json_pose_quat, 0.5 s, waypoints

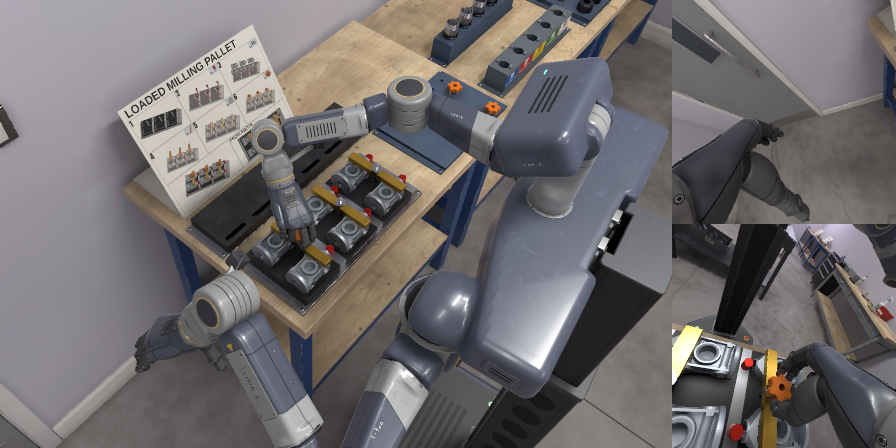R 470 40 100, 0 -1 -100, -88 47 -1, 30, tips 14 23 124, 24 69 125, 6 67 125, -10 40 65, -21 39 59. L 403 441 271, -13 6 -99, -93 -35 10, 96, tips 15 12 123, 21 -106 124, 4 -106 125, -13 -107 122, -28 -104 102. Base. Camera -4 662 1215, 31 -50 -81, -83 -56 3
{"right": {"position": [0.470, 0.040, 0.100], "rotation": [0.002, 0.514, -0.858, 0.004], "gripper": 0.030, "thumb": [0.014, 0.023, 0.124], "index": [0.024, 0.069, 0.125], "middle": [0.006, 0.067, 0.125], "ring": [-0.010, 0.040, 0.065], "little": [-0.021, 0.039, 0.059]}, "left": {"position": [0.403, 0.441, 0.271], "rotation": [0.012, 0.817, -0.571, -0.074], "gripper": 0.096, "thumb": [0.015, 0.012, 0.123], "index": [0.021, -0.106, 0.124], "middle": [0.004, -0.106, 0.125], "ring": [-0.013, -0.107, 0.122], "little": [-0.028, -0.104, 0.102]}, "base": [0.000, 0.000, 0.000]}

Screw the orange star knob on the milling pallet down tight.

{"right": {"position": [0.470, 0.039, 0.100], "rotation": [-0.002, 0.043, -0.999, 0.002], "gripper": 0.012, "thumb": [0.019, 0.063, 0.107], "index": [0.021, 0.046, 0.117], "middle": [0.005, 0.048, 0.116], "ring": [-0.010, 0.040, 0.060], "little": [-0.020, 0.040, 0.054]}, "left": {"position": [0.403, 0.439, 0.271], "rotation": [0.011, 0.817, -0.571, -0.075]}}
